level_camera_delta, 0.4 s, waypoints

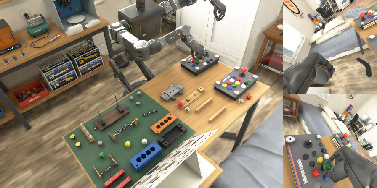R 294 843 1154, 0 100 0, 94 0 -35, 13, tips 15 27 124, 15 65 125, 6 45 64, -10 42 57, -22 41 52. L 498 742 1482, 0 100 -1, -84 0 54, 0, tips 13 -44 122, 24 -48 125, 7 -54 127, -10 -42 61, -22 -40 55. Base. Camera 1735, -7 70 71, 99 10 0

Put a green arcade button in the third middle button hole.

R501511500500500501487t501508498i501492498m500500500r500500500l500500500 L500500500500500500501t501500500i500501500m499503499l501500499 B500500500
